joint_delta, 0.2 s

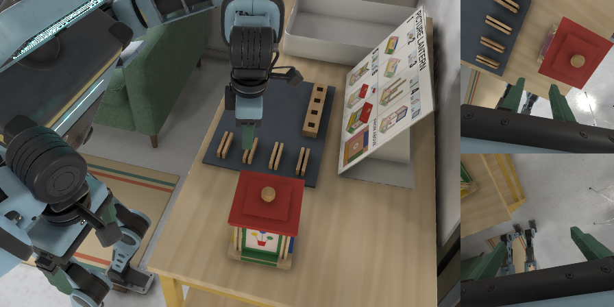R joints 150 60 -89 125 -61 103 -111, 365 -256 292, 0 0 -100, 0 -100 0, 110. L joints 140 29 -93 100 110 -93 91, 483 108 249, 1 -1 -100, 35 -94 2, 42. Torso joints 385. Base. Camera 695 -487 904, -26 61 -75, 92 39 0

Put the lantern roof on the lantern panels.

L502506502508505495502500 B500500500
